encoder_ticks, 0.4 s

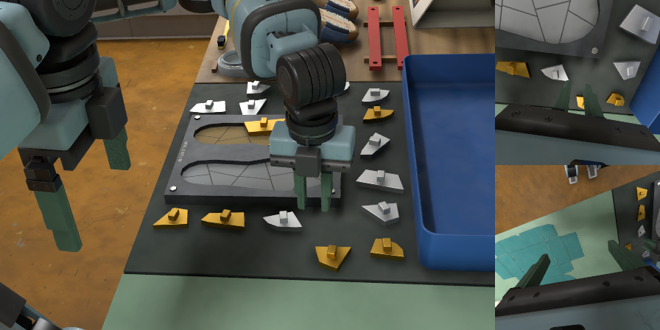R joints 145 36 -81 108 -63 105 -103, 424 -145 299, 0 0 -100, 0 100 0, 110. L joints 125 29 -101 83 95 -82 -37, 581 159 57, -1 0 -100, 100 -1 -1, 23. Torso joints 360. Base. Camera 715 -589 695, -23 77 -60, 97 23 -9
3698,2459,1123,3274,1329,3243,874,110,3468,2375,897,2995,3130,1119,1626,23,360,0,0,2048

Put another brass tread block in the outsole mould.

3700,2457,1124,3273,1331,3244,875,110,3444,2235,896,2828,3136,1127,1586,23,359,0,0,2048
